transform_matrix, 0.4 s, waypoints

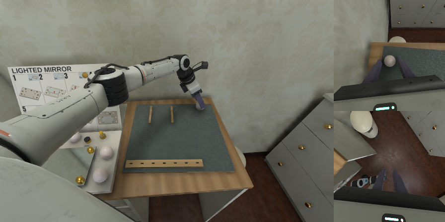R 356 -384 923, 0 0 -100, -35 -94 0, 27. L 717 121 877, 31 -37 -87, -76 -65 0, 58. Base. Head 26 44. Camera 144 36 1347, 65 31 -70, 44 -90 0
right matrix: 0.937 -0.351 -0.002 0.356 -0.351 -0.937 -0.001 -0.384 -0.001 0.001 -1.000 0.923; gripper: 0.027
left matrix: 0.565 -0.764 0.312 0.717 -0.668 -0.645 -0.371 0.121 0.485 0.001 -0.875 0.877; gripper: 0.058
base: 0.000 0.000 0.000
head: 0.451 0.769

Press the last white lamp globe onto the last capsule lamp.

right matrix: 0.937 -0.350 -0.002 0.356 -0.350 -0.937 -0.001 -0.384 -0.001 0.001 -1.000 0.923
left matrix: 0.564 -0.764 0.314 0.717 -0.668 -0.645 -0.370 0.121 0.486 -0.001 -0.874 0.862
head: 0.449 0.769
